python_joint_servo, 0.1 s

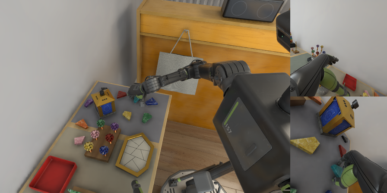R joints -9 57 -4 120 14 -85 49, 376 -456 15, -13 -28 -95, 89 -46 2, 24, tips 13 19 124, 15 74 125, 6 44 74, -10 40 66, -21 39 60. L joints 42 38 -17 142 34 -87 92, 462 136 345, 49 -68 -55, -87 -44 -24, 96, tips 15 12 123, 21 -106 124, 4 -106 125, -13 -107 122, -28 -104 102. Torso joints 457. Base. Camera 414 240 755, -9 -69 -72, -99 10 3
right.servo_j([-0.155, 0.995, -0.075, 2.095, 0.253, -1.476, 0.851])
right.gripper.move(0.024)
right.move_thumb(0.013, 0.019, 0.124)
right.move_index(0.015, 0.074, 0.125)
right.move_middle(0.006, 0.044, 0.074)
right.move_ring(-0.010, 0.040, 0.066)
right.move_little(-0.021, 0.039, 0.060)
left.servo_j([0.726, 0.664, -0.297, 2.473, 0.586, -1.525, 1.601])
left.gripper.move(0.096)
left.move_thumb(0.015, 0.012, 0.123)
left.move_index(0.021, -0.106, 0.124)
left.move_middle(0.004, -0.106, 0.125)
left.move_ring(-0.013, -0.107, 0.122)
left.move_little(-0.028, -0.104, 0.102)
torso.move(0.457)
base.move(0.000, 0.000, 0.000)

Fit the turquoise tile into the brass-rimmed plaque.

right.servo_j([-0.161, 0.995, -0.075, 2.093, 0.251, -1.472, 0.852])
right.gripper.move(0.018)
right.move_thumb(0.016, 0.024, 0.125)
right.move_index(0.015, 0.069, 0.126)
right.move_little(-0.021, 0.039, 0.059)
left.servo_j([0.729, 0.663, -0.299, 2.472, 0.585, -1.527, 1.600])
